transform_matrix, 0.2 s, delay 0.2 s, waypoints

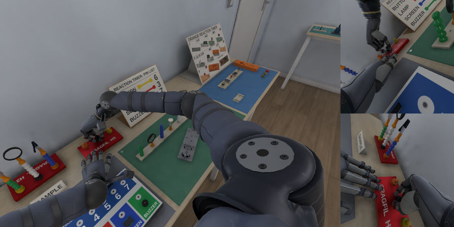R 641 -207 30, 0 -1 -100, 70 72 -1, 4, tips 11 31 123, 17 56 123, 7 44 72, -10 40 64, -21 39 58. L 504 -141 -22, 21 -7 -98, -90 38 -22, 30, tips 56 -104 74, 27 -143 97, 3 -155 100, -18 -145 98, -40 -123 85. Base. Head -50 42. Camera 99 -65 602, 48 -56 -67, -76 -65 0
right matrix: -0.717 0.697 -0.001 0.641 0.697 0.717 -0.007 -0.207 -0.004 -0.005 -1.000 0.030; gripper: 0.004; thumb: 0.011 0.031 0.123; index: 0.017 0.056 0.123; middle: 0.007 0.044 0.072; ring: -0.010 0.040 0.064; little: -0.021 0.039 0.058
left matrix: -0.386 -0.899 0.205 0.504 -0.922 0.379 -0.074 -0.141 -0.011 -0.218 -0.976 -0.022; gripper: 0.030; thumb: 0.056 -0.104 0.074; index: 0.027 -0.143 0.097; middle: 0.003 -0.155 0.100; ring: -0.018 -0.145 0.098; little: -0.040 -0.123 0.085
base: 0.000 0.000 0.000
head: -0.867 0.740

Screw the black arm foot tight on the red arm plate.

right matrix: -0.718 0.696 -0.008 0.646 0.696 0.718 -0.002 -0.227 0.004 -0.007 -1.000 0.028; gripper: 0.013; thumb: 0.018 0.027 0.124; index: 0.015 0.067 0.125; middle: 0.007 0.044 0.075; ring: -0.010 0.040 0.066; little: -0.021 0.039 0.060
left matrix: -0.379 -0.921 0.093 0.500 -0.926 0.377 -0.039 -0.134 0.001 -0.101 -0.995 -0.043; gripper: 0.015; thumb: 0.057 -0.104 0.074; middle: 0.001 -0.125 0.124; ring: -0.016 -0.134 0.108
base: 0.000 0.000 0.001
